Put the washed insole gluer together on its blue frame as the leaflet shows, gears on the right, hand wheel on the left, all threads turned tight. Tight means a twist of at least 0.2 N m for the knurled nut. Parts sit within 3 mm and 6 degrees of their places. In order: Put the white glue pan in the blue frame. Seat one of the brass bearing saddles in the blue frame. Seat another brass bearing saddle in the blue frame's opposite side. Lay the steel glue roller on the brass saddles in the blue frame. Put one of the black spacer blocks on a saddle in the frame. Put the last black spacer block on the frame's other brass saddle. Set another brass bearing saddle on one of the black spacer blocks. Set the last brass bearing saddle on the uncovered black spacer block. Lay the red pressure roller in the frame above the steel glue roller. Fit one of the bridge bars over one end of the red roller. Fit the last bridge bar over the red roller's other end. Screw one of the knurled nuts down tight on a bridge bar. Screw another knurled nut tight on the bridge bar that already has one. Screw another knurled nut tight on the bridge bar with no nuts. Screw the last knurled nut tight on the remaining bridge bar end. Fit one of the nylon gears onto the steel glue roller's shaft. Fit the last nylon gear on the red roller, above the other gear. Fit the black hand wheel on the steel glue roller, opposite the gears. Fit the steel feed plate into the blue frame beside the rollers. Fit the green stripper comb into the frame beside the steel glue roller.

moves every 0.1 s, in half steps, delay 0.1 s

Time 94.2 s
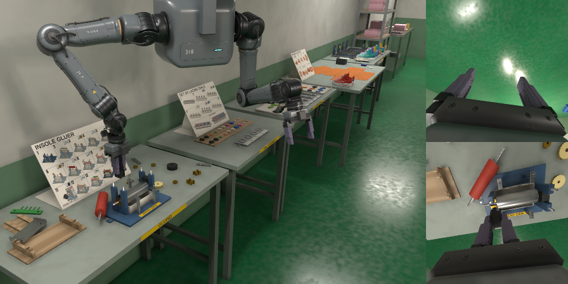C522 R410678599500600500552500586022e360550600 L595645621524594474588491547094e544624713

R497542494
R500526500
R500510502
hold
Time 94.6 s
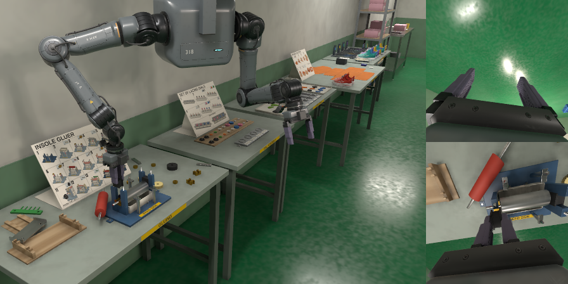C522 R409685598500600500551500586022e358558607 L595645622524594474588490547094e544624713

hold
hold
R502502500502500500500
R502508500
R502510500
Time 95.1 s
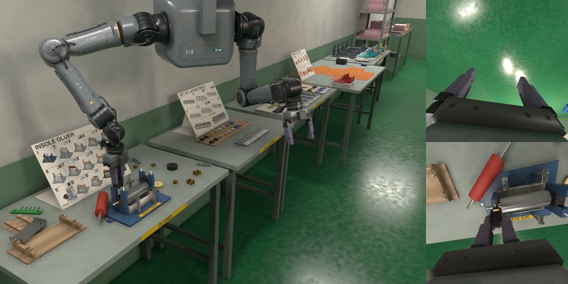C522 R409685597500600500551500586022e358559607 L595645622524594474588491547094e544624713

R500510500500500502500
R500510498
R502510500
hold
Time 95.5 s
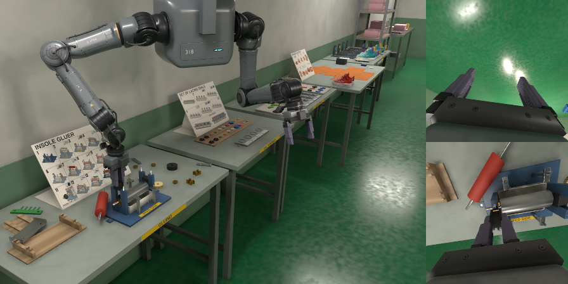C522 R409688597500600500551500586022e358563609 L595645622524594474588490547094e544624713

hold
R498518498
R500538498
R502548500
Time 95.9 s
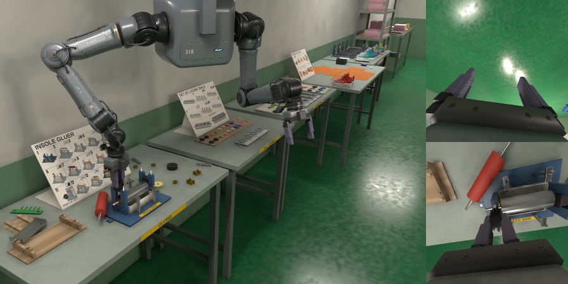C522 R409691597500600501551500586022e359567612 L595645622524594474588491547094e544624713

R500546498
R500534498
R500520500
R500510500
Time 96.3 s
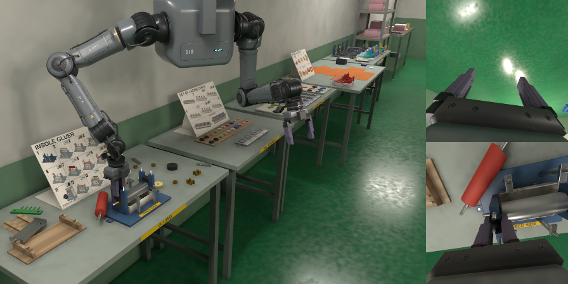C522 R409699597500600501551500586022e360574616 L595645622524594474588490547094e544624713

hold
hold
R502500500
hold
hold
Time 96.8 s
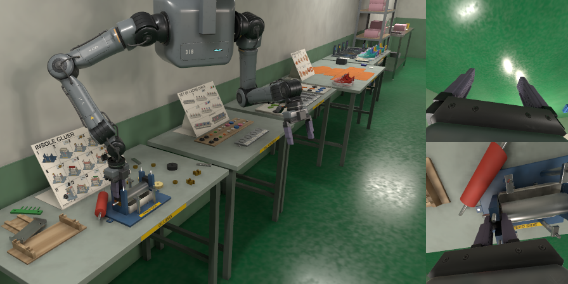C522 R409700597500600500551500586022e360575616 L595645622524594474588490547094e544624713

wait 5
R502500500500500500510
hold
hold
hold
hold
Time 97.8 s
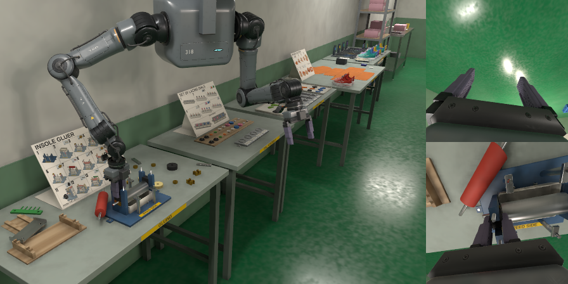C522 R410700597500600500551500586032e360575616 L595645622524594474588490547094e544624713

R498500500
hold
R498484500
R498460500500500500510
R500438498
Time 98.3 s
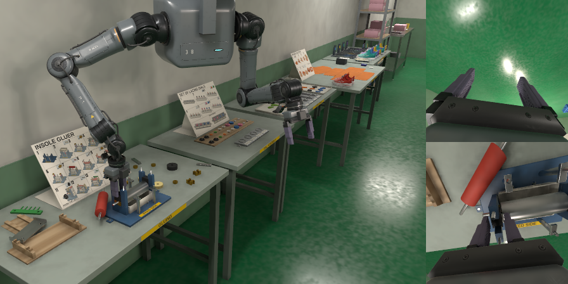C522 R409696597499600500551500586032e359571614 L595645622524594474588490547094e544624713

R500424498
R509432502
R523454506
R548476515502502500500
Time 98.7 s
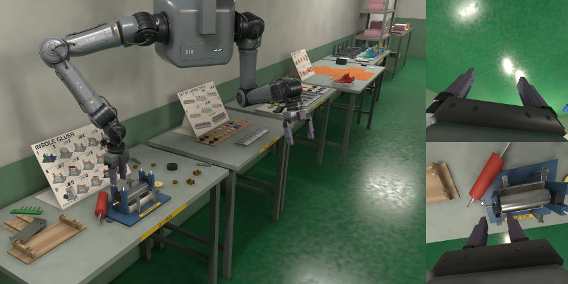C522 R412682597500600500551500586042e358558606 L595645621524594474588491547094e544624713

R573494521500504500500
R591510530500504500500
R596518537500504500500
R595522541500504500500
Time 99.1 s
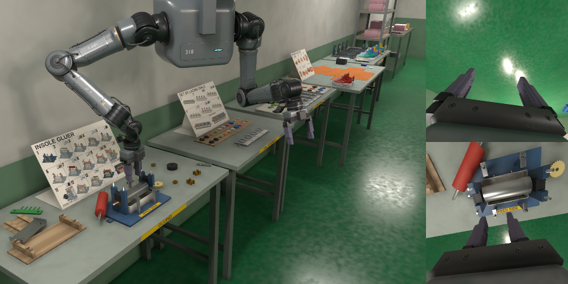C522 R430683604500600500554500584042e362578615 L595645622524594474588490547094e544624713

R590526546500504500500
R585528553500504500500
R580528558500506500500
R575530563500506500500
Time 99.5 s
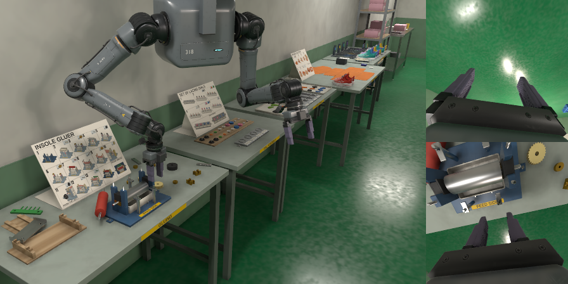C522 R449689615500600500557500582042e374598624 L595645622524594474588490547094e544624713

R570530568500504500500
R563530576500504500500
R557530579500506498500
R552532584500506498500
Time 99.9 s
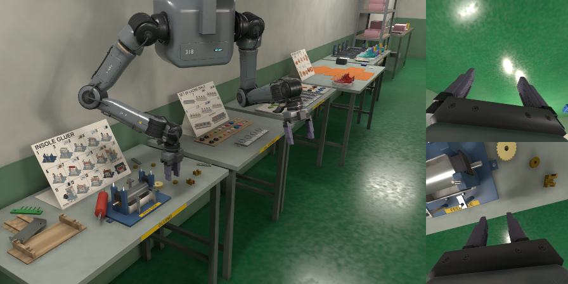C522 R464696632500600501560500580042e383607629 L595645622524594474588490547094e544624713

R547532587500504500500
R542530592500504500500e552528472
R534530593500504498500
R526532593500504498500
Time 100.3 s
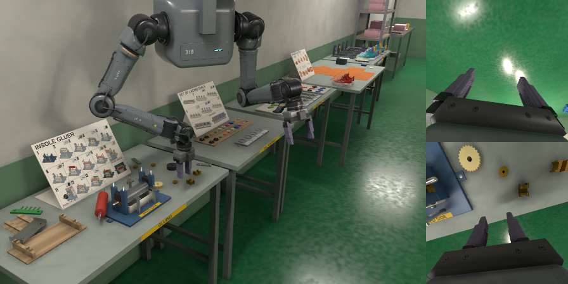C522 R473703652500600500562500578042e395613624 L595645622524594474588490547094e544624713

R522534596502504500500
R517530580502504500500
R510526551
R502518524
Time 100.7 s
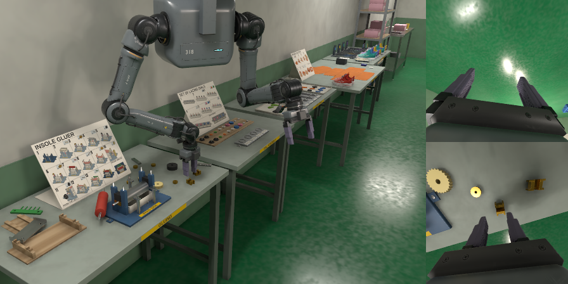C522 R477710668500600500564500576042e406618626 L595645622524594474588490547094e544624713

R500508510500500500500
hold
hold
R500504498
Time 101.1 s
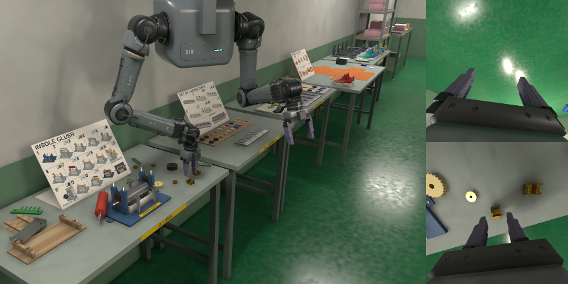C522 R477711669500600500564500576042e407619626 L595645622524594474588490547094e544624713

R500518498
R500532500
R500538500
R500538500
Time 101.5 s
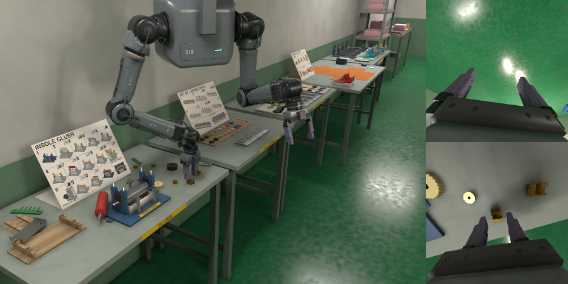C522 R477717669500600500564500576042e409620628 L595645622524594474588490547094e544624713

R500532500
R500524500e514504499
R500512500
R500504498
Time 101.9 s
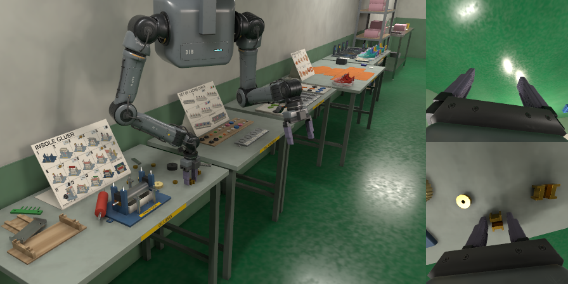C522 R477723669500600500565500576042e411620629 L595645622524594474588490547094e544624713

hold
R500500500500500500468
hold
hold
hold
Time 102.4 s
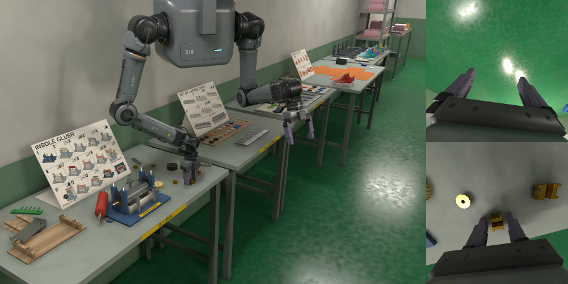C522 R477723669500600500564500576037e411621628 L595645622524594474588490547094e544624713

hold
hold
hold
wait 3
R500480500
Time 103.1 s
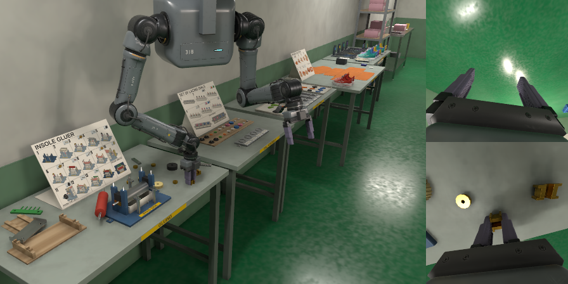C522 R477723669500600500564500576023e411621628 L595645622524594474588490547094e544624713

R498458498
R488442492500498500500
R477434484
R462432471500496500500
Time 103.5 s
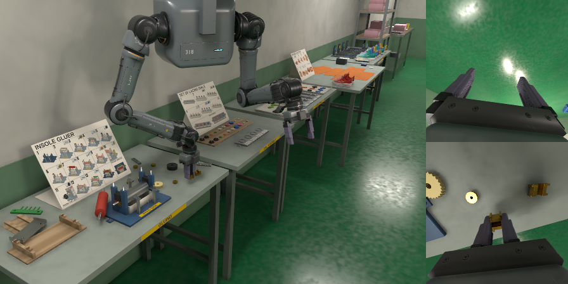C522 R475711668500600501564499577023e404618624 L595645622524594474588491547094e544624712

R448434459498494500500
R440436452498494500500
R438440451500494500500
R434442449500492502500
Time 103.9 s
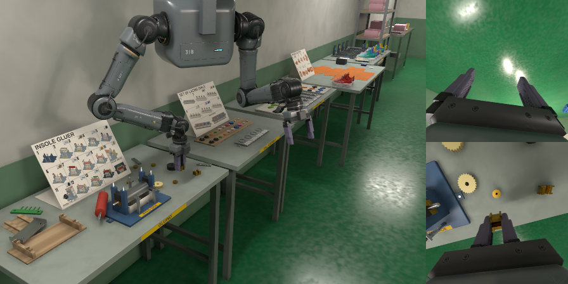C522 R462696658501600500560499580023e389607615 L595645622524594474588491547094e544624712

R431442448500492502500e431432466
R433446447500494500500e435426465
R433448447500494500500
R430452450500492500500
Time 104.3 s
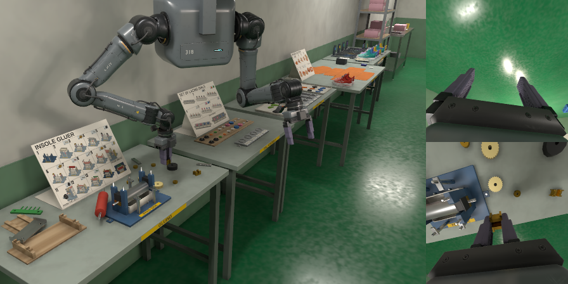C522 R447684646500600501556500583023e374591609 L595645622524594474588491547094e544624712

R433460447500492500500
R440476452500494500500
R450496463500496500500
R467526476
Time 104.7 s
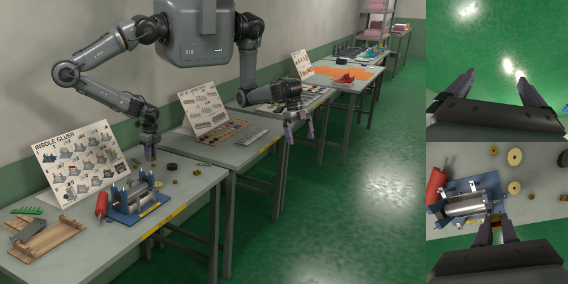C522 R434678636500600501551499586023e365574603 L595645622524594474588491547094e544624712

R481548483498498500500
R493550493
R498540498
R500522500
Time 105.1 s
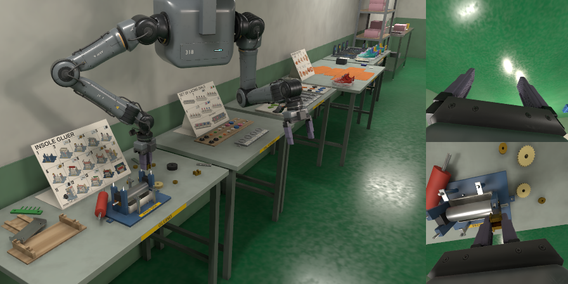C522 R431688634500600500551500586023e366577605 L595645622524594474588490547094e544624712

R500508500
hold
hold
hold
R500502500
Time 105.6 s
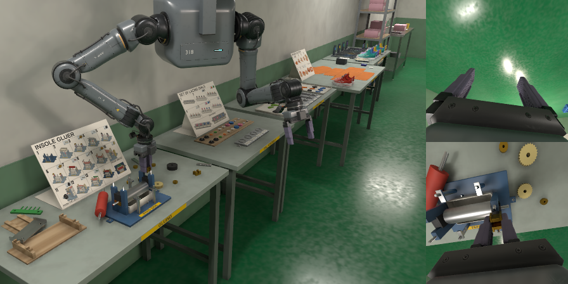C522 R431689634500600500551500586023e367578605 L595645622524594474588490547094e544624712

R500506500
R500508502
R500510502
R498512500
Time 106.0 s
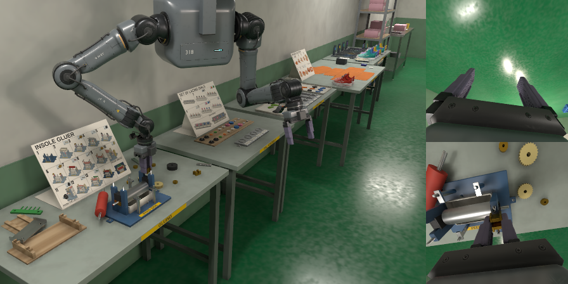C522 R431691634500600500551500586023e367579605 L595645622524594474588490547094e544624712

R498510500
R500500500
hold
hold
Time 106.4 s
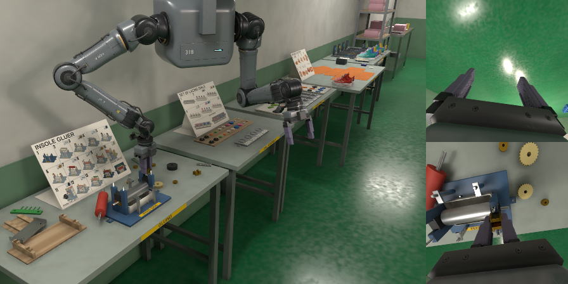C522 R431691634500600500551500586023e367579605 L595645622524594474588490547094e544624713

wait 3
R498498498
hold
R500496498
R500498500
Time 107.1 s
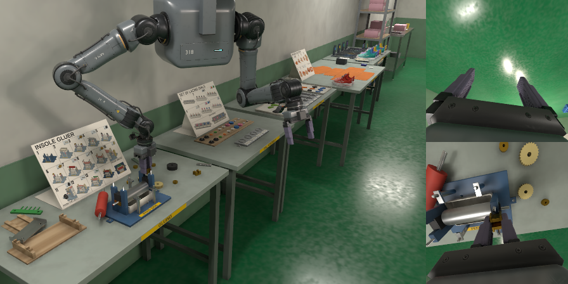C522 R431691634500600500551500586023e367579605 L595645622524594474588490547094e544624712

hold
R500506500
R500510500
R500508500
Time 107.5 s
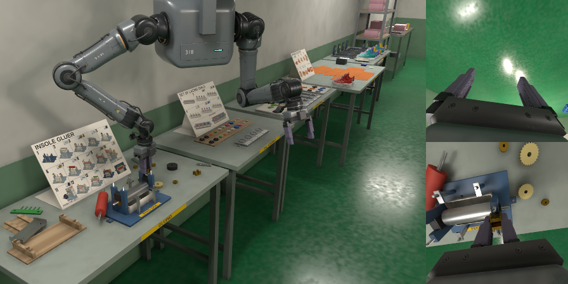C522 R431692634500600500551500586023e367579605 L595645622524594474588490547094e544624712

hold
hold
R500502500
R500512500
